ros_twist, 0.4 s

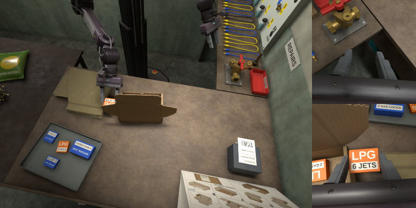R 350 -477 124, 45 -48 -75, -73 -68 0, 55. L 443 152 185, 62 0 -79, 0 -100 0, 44. Base. Camera 798 -597 857, -35 33 -87, 65 76 3

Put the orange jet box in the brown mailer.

right_twist: {linear: {x: 0.186, y: 0.185, z: -0.010}, angular: {x: 0.01, y: 0.00, z: 0.17}}
right_gripper: {position: 0.053}
left_twist: {linear: {x: 0.001, y: 0.000, z: 0.000}, angular: {x: 0.00, y: 0.00, z: 0.00}}
left_gripper: {position: 0.044}
cmd_vel: {linear: {x: 0.000, y: 0.000}, angular: {z: 0.000}}
